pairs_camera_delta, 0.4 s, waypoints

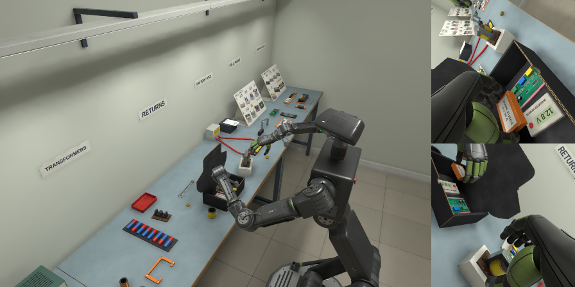R 268 58 1823, -25 73 64, -96 -11 -24, 66, tips 15 6 124, 21 87 125, 4 87 125, -13 87 122, -28 89 109. L 32 239 1697, -26 70 67, -48 51 -72, 57, tips 14 -9 124, 21 -81 126, 5 -81 126, -12 -74 122, -27 -76 109. Base. Camera 1185, -1 -86 -52

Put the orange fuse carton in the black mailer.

R: position x=+0 y=+0 z=-1 rotation rx=+0.1 ry=+0.0 rz=+0.0 grip=-1 thumb thumb_x=+0 thumb_y=-1 thumb_z=+0 index index_x=+0 index_y=+0 index_z=+0 middle middle_x=+0 middle_y=+1 middle_z=+0 ring ring_x=+0 ring_y=+0 ring_z=+0 little little_x=+0 little_y=+0 little_z=+0 | L: position x=-3 y=+49 z=+30 rotation rx=+0.1 ry=-0.2 rz=+0.2 grip=-15 thumb thumb_x=+1 thumb_y=-12 thumb_z=-1 index index_x=-1 index_y=+8 index_z=+0 middle middle_x=+0 middle_y=+6 middle_z=-1 ring ring_x=+0 ring_y=+0 ring_z=+0 little little_x=+0 little_y=+0 little_z=+0 | base forward=+0 left=+0 turn_left=+0.0
